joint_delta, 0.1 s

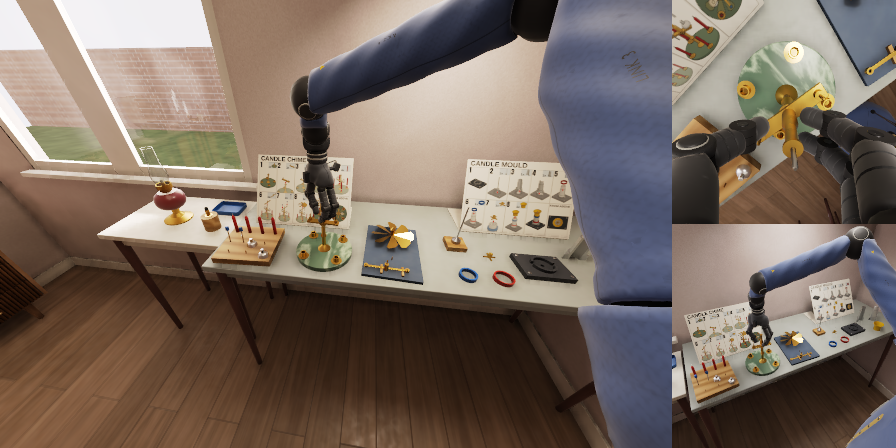R joints 128 16 -126 97 -62 33 -43, 790 -41 975, 0 -1 -100, -86 -51 1, 31, tips 0 -28 176, 15 27 178, -15 26 178. Torso joints 541. Base. Head -7 34. Camera 144 -14 1374, 82 -10 -57, -12 -99 0

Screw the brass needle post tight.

R500500500500500500500495t500504500i500496500m500495500 B500500500
